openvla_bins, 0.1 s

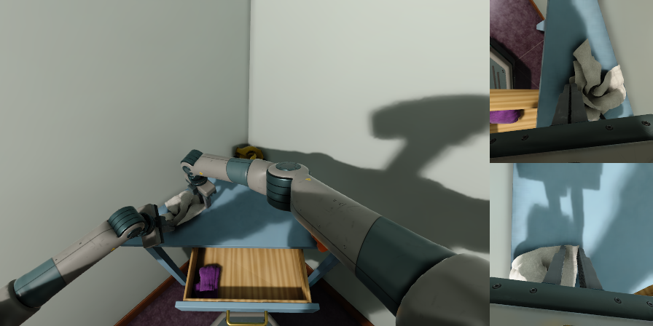R -168 169 894, 0 66 75, 73 51 -45, 24. L -286 249 804, 12 34 93, -34 -87 36, 2. Base. Head 0 49. Camera 1597, 0 -66 -75

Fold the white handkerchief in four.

127 128 128 128 128 128 29 128 128 128 128 128 128 0 128 128 128 128 128
